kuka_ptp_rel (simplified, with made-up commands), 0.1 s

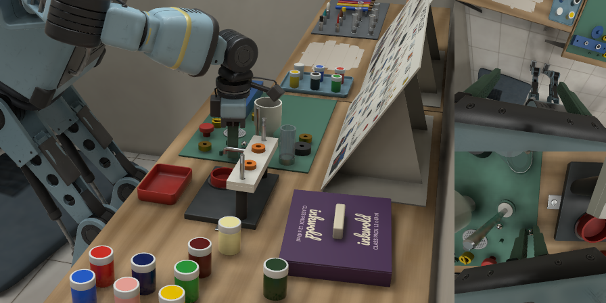R joints 127 56 -116 102 -89 71 31, 503 -329 26, 0 0 -100, 25 -97 0, 13. L joints 152 54 -81 119 127 -110 74, 353 238 356, 0 0 -100, 0 -100 0, 110. Torso joints 386. Camera 849 -1649 703, -23 86 -45, 96 26 1

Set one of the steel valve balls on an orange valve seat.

R: PTP_REL {A1 2.32, A2 0.17, A3 -0.52, A4 0.48, A5 1.44, A6 1.16, A7 -0.21}
R: GRIP(9.7)
